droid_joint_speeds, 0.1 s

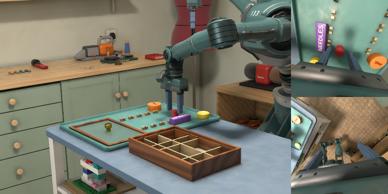R joints 138 53 -109 115 -56 97 -121, 355 -217 322, 0 0 -100, 0 -100 0, 110. L joints 95 45 -112 107 -92 72 102, 436 197 42, 0 0 -100, 65 -76 0, 51. Torso joints 399. Base. Camera 412 1850 495, 8 -97 -24, -100 -7 -3

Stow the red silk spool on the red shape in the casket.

[0.00, 0.00, 0.00, 0.00, 0.00, 0.00, 0.00, 0.00, 0.00, 0.00, 0.00, 0.00, 0.00, 0.00, 0.00, 0.76, 0.000, 0.000, 0.000, 0.00]
